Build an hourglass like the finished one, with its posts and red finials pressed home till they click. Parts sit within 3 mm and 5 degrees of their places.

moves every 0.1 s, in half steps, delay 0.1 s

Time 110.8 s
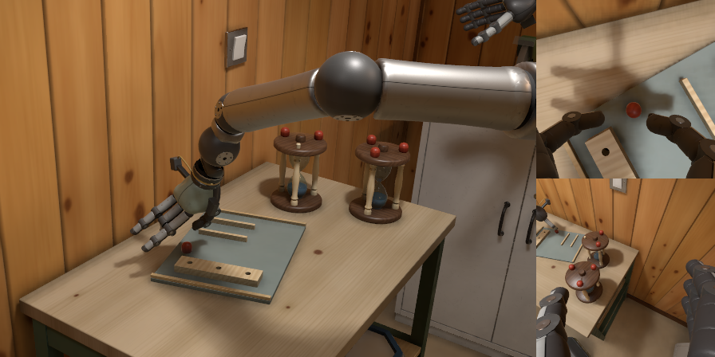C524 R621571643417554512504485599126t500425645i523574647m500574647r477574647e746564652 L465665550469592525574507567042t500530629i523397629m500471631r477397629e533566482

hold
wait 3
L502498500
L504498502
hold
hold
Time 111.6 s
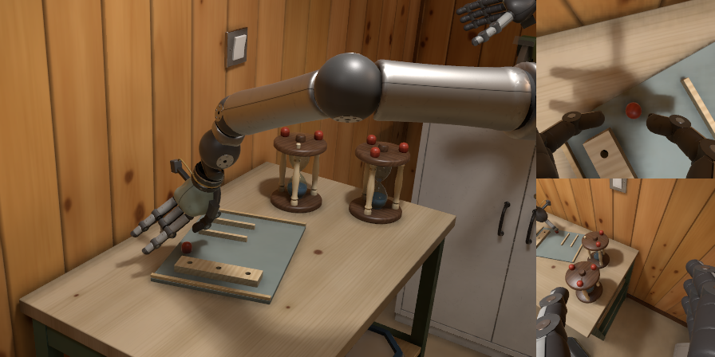C524 R621571643417554512504485599126t500425645i523574647m500574647r477574647e746564652 L465665551469592525574507567042t500530629i523397629m500471631r477397629e533566482

hold
L502506504t500496500m500503500
L504516508t500494500m500505500
L504524508
L502526506m500505500
L502524502t500497500m500505500
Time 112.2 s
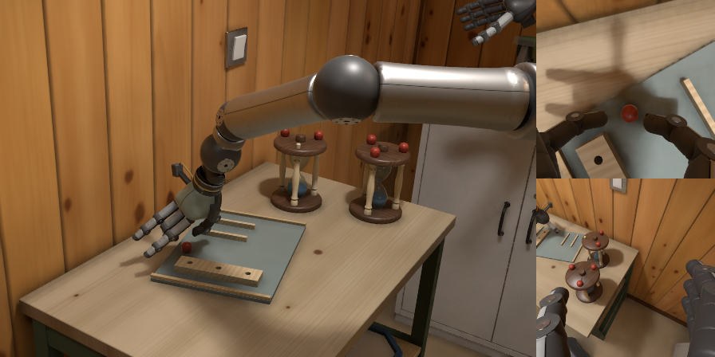C524 R621571643417554512504485599126t500425645i523574647m500574647r477574647e746564652 L465669552469592525574507567033t500526629i523397629m500475631r477397629e533568485

L502522500m500505500
L502516500t500497500m500505500
L504510498t500497500m500505500
Lt500496499m500505500
Lm500505500
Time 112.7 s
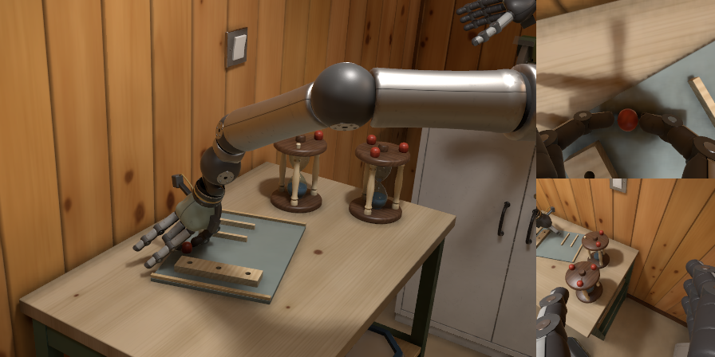C524 R621571643417554512504485599126t500425645i523574647m500574647r477574647e746564652 L465675552469592525574507567023t500522629i523397629m500482631r477397629e533571486

Lt500496499m500505500
Lt500501500m500501500
L502494500t500498498i500502502m500505497r500501501
L502490500t500495497i500506505m500510494r500504503
L502480500t500492495m500513492r500507506
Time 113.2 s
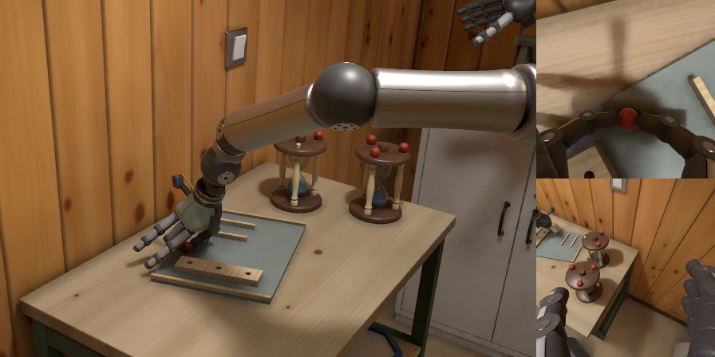C524 R621571643417554512504485599126t500425645i523574647m500574647r477574647e746564652 L466674553469592525574507567017t500521629i523398630m500486630r477398630e533570485

L502470500t500492496i500506505r500507505
L502468498t500490496i500506505m500513493r500506505
L500470498i500506505r500506505
L500480498i500507505r500507504
Lm500514493r500506504
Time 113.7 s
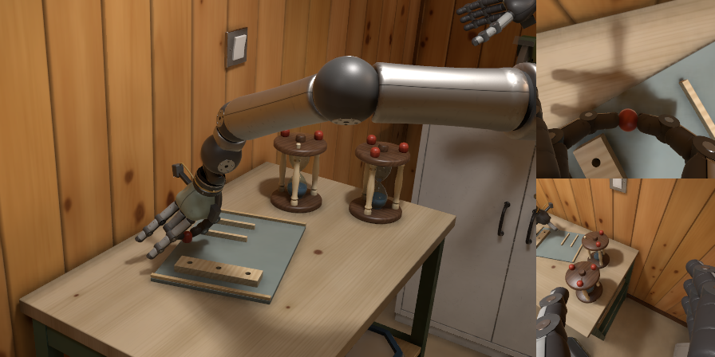C524 R621571643417554512504485599126t500425645i523574647m500574647r477574647e746564652 L465667553469592525574507567016t500520629i523407637m500486630r477407637e533567484

Lr500505503
L502498500i500503502r500507504
L504496502i500504502r500505503
L515486511500502500500
L527474523r500503501
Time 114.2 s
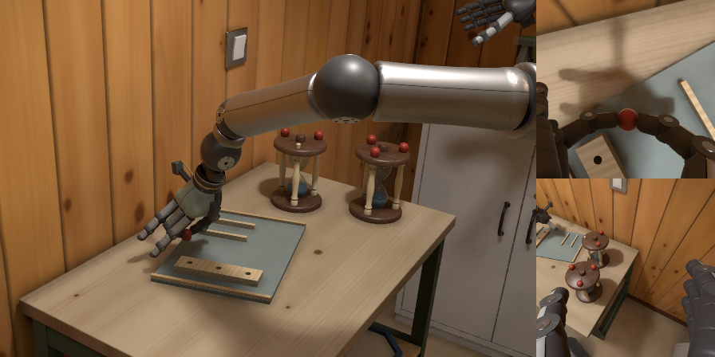C524 R621571643417554512504485599126t500425645i523574647m500574647r477574647e746564652 L466667553469592525574507567016t500520629i523414641m500486630r477416643e533566484

L542460536500502500500i500503502e501476510
L553452547i500504502r500502501e503470510
L561448555500504500500r500504501e503468514
L565450559500506500500
L567450559500506500500
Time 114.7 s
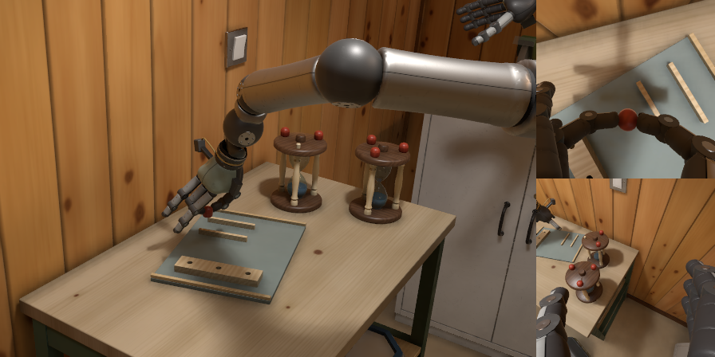C524 R621571643417554512504485599126t500425645i523574647m500574647r477574647e746564652 L479655565470592526576507564016t500520629i523419644m500486630r477421644e534559486

L569450559500506498500i500502501
L569450561
L569452561502506500500
L571452560502506500500
L571454556500506500500
